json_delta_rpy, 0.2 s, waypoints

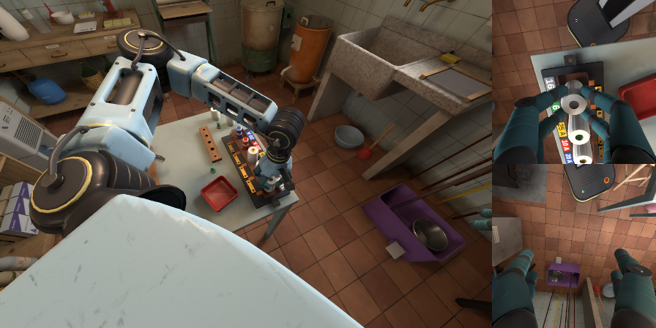R 388 -322 255, 0 0 -100, 38 93 0, 112, tips 19 -66 131, 19 66 131, -19 66 131, -19 -66 131. L 352 113 85, -1 0 -100, -78 63 1, 16, tips 19 16 131, 19 -16 130, -19 -17 130, -19 17 130. Base. Head 35 57. Camera 111 39 548, 44 31 -84, 57 -82 0

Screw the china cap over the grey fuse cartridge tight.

{"right": {"position": {"x": 0.1, "y": 0.1, "z": 0.0}}, "left": {"position": {"x": 0.5, "y": 0.2, "z": 0.6}, "rotation": {"roll": 0.1, "pitch": 0.0, "yaw": -0.7}, "grip": 0.01, "thumb": {"thumb_x": -0.7, "thumb_y": -5.5, "thumb_z": -1.3}, "index": {"index_x": 0.0, "index_y": 9.3, "index_z": -3.1}, "middle": {"middle_x": 0.0, "middle_y": 9.2, "middle_z": -3.2}, "ring": {"ring_x": 0.0, "ring_y": -9.0, "ring_z": -3.0}}, "base": {"forward": 0.1, "left": -0.1, "turn_left": 0.0}}
